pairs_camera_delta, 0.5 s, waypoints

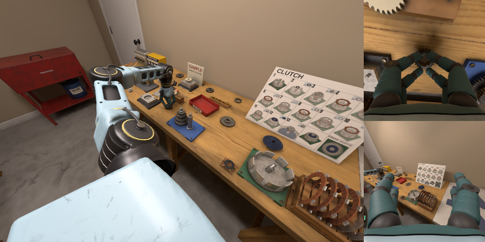R 417 194 -123, 20 -65 73, 97 21 -8, 112, tips 19 -66 131, 19 66 131, -19 66 131, -19 -66 131. L -88 -107 784, 0 69 72, 80 43 -42, 10, tips 19 13 130, 19 -13 130, -19 -10 130, -19 11 130. Base. Head 59 46. Camera 1396, 0 -70 -72

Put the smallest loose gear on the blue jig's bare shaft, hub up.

R: position x=+0 y=-1 z=+0 | L: position x=+9 y=-45 z=-63 rotation rx=-0.2 ry=-3.8 rz=-3.7 grip=-10 thumb thumb_x=-1 thumb_y=-7 thumb_z=-2 index index_x=+0 index_y=+13 index_z=-5 middle middle_x=+0 middle_y=+10 middle_z=-4 ring ring_x=+0 ring_y=-11 ring_z=-4 | base forward=+0 left=+0 turn_left=+0.0
